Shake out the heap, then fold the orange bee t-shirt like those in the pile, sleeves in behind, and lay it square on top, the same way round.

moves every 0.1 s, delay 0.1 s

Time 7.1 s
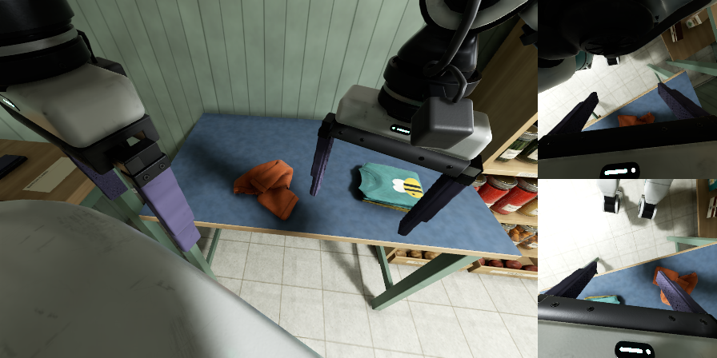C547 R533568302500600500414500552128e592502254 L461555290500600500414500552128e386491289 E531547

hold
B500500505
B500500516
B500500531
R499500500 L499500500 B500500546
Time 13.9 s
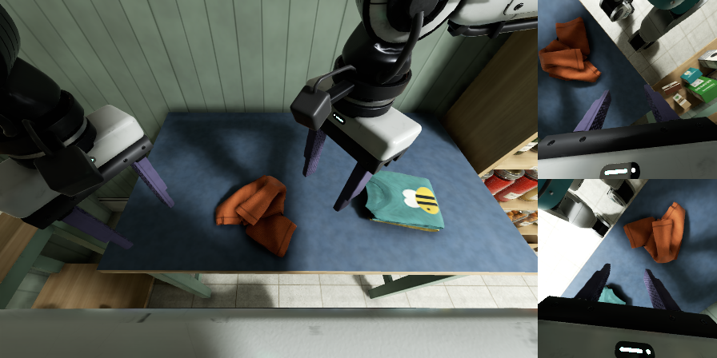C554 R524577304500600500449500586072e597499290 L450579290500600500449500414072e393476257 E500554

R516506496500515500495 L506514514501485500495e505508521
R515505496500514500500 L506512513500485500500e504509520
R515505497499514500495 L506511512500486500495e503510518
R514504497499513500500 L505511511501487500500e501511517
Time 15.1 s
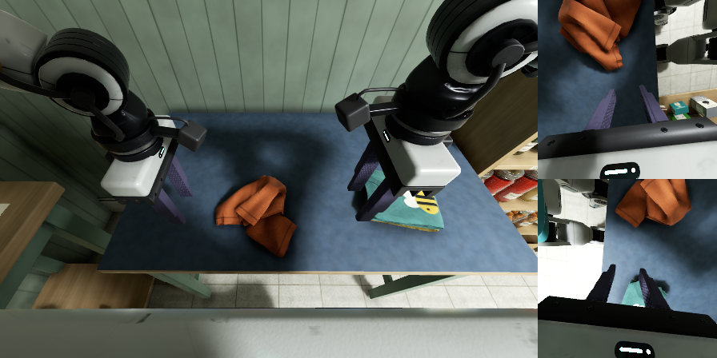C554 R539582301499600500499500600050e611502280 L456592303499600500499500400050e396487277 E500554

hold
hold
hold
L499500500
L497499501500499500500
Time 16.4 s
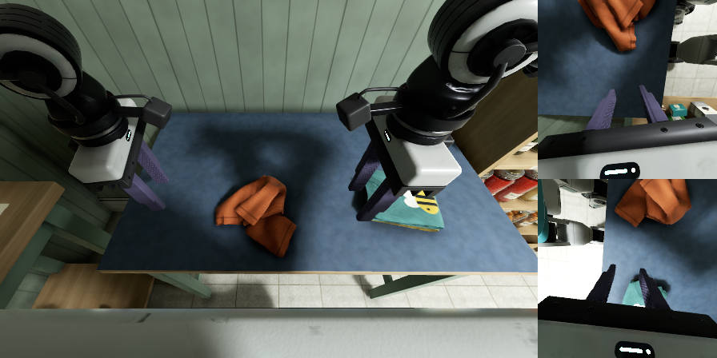C554 R540582301499600500500500600050e611502280 L443588309498600506516507402050e389486269 E500554

L469490508503487499500e484501475
L468490506503487498500e482503472
L468492504504487498500e481506471
L469493501503486497500e482510470
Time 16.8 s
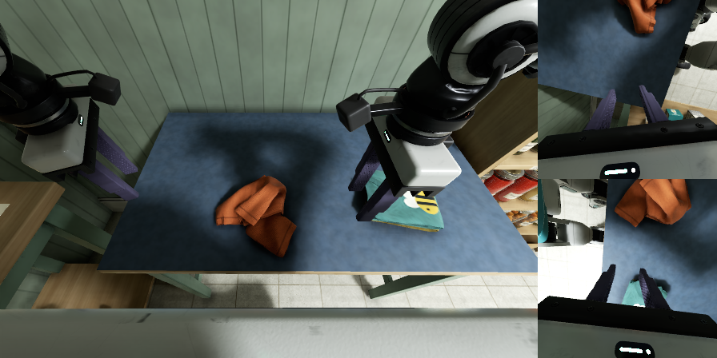C554 R540582301499600500500500600050e611502280 L429584312500599511535511407050e381487257 E500554

L471495499503486496500e482514470
L474498498503486494500e481518470
L478501497502487493500e482521473
L484504496501488492500e484525476
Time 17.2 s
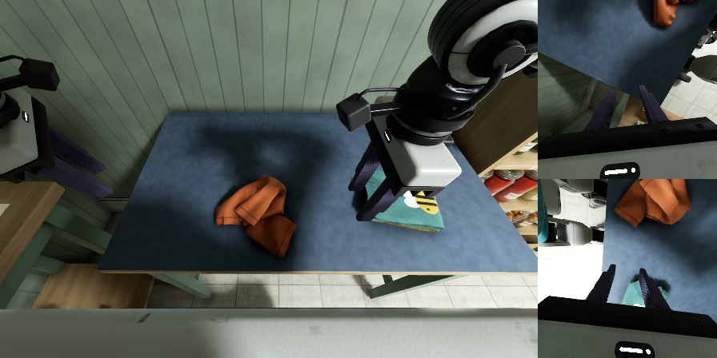C554 R540582301499600500500500600050e611502280 L417582312506598516555511417050e372494243 E500554

L490507496500490490500
L497509496500491489500e486533482
L504511496500493489500e488536487
L512513497499495489500e489538493
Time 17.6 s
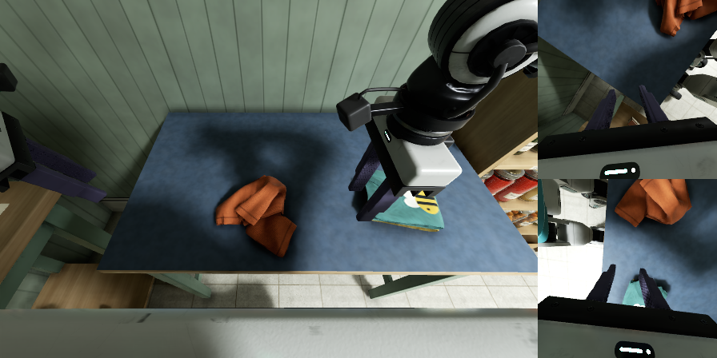C554 R540582301499600500500500600050e611502280 L413585310519596519568501427050e365507233 E500554

L519514499499498488500e492540500
L525513500498500488500e494540505
L532511501498502489500e497539513
Re499500500 L537510502498505490500e500538518
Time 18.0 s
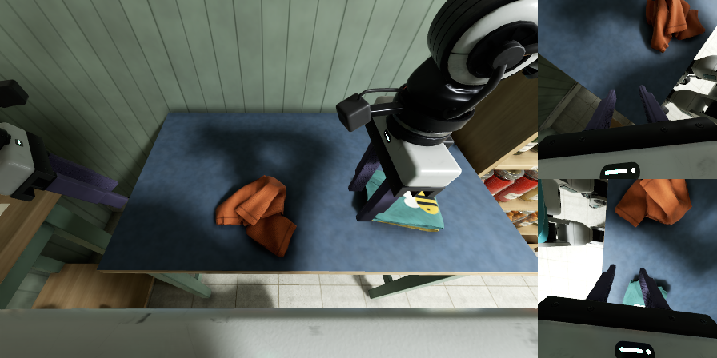C554 R540582301499600500500500600050e611502280 L423591310536592517569487429050e361525232 E500554

L541508501498507491500e502535523
L546505502499509492500e506531531
L546504500499511494500e508525533
L544502498499512496500e510518535
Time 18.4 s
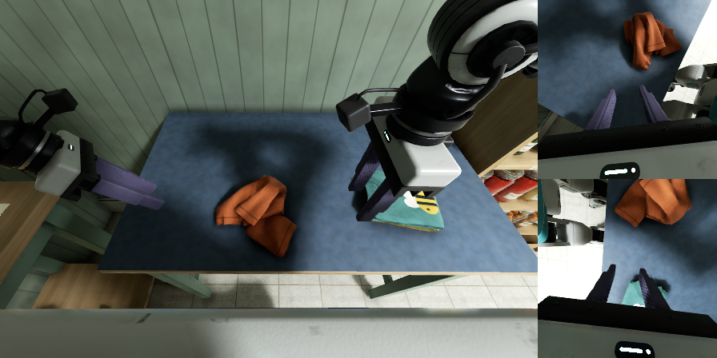C554 R540582301500600500500500600050e611502280 L442594310549587510558477422050e362540243 E500554

L543501496499513498500e512512537
L540500495500514500500e514506538
L536500494501514502500e516501538
L532501492501513504500e517495537
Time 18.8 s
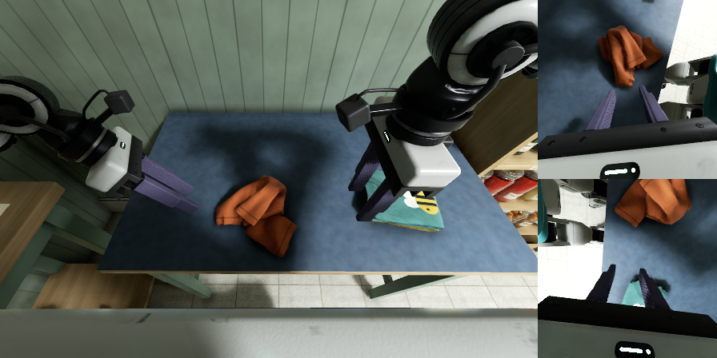C554 R540582301500600500500500600050e611502280 L460595309551586499540475412050e368546259 E500554

L527502492502513506500e519490536
L522502493502513507500e520487534
L516503493503512508500e520483530
L511503494503511510500e519482527
